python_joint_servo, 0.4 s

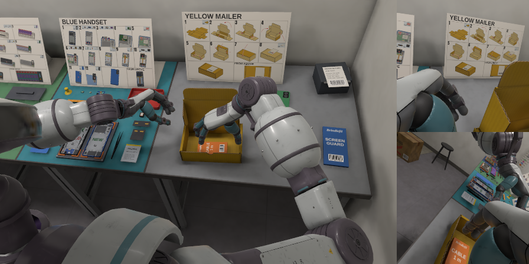R joints 58 43 -38 104 88 -86 -57, 614 -160 115, 2 0 -100, -17 99 0, 106, tips 21 -3 153, 29 122 156, 6 124 155. L joints 63 50 -62 121 28 -52 96, 664 48 132, 11 -63 -77, -98 -18 0, 36, tips 22 -30 153, 30 -86 155, 6 -86 155. Torso joints 496. Base. Camera 22 -358 986, 55 25 -79, 29 -95 -10
right.servo_j([1.020, 0.751, -0.672, 1.822, 1.531, -1.494, -1.001])
right.gripper.move(0.106)
right.move_thumb(0.021, -0.003, 0.153)
right.move_index(0.029, 0.122, 0.156)
right.move_middle(0.006, 0.124, 0.155)
left.servo_j([1.094, 0.872, -1.076, 2.113, 0.483, -0.914, 1.676])
left.gripper.move(0.036)
left.move_thumb(0.022, -0.030, 0.153)
left.move_index(0.030, -0.086, 0.155)
left.move_middle(0.006, -0.086, 0.155)
torso.move(0.496)
base.move(0.000, 0.000, 0.000)

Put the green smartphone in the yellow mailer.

right.servo_j([0.980, 0.871, -0.593, 1.751, 1.624, -1.517, -1.098])
right.gripper.move(0.088)
right.move_thumb(0.021, 0.004, 0.153)
right.move_index(0.029, 0.114, 0.154)
right.move_middle(0.006, 0.113, 0.155)
left.servo_j([1.095, 0.872, -1.076, 2.113, 0.483, -0.915, 1.676])
left.move_index(0.030, -0.087, 0.154)
left.move_middle(0.006, -0.086, 0.154)
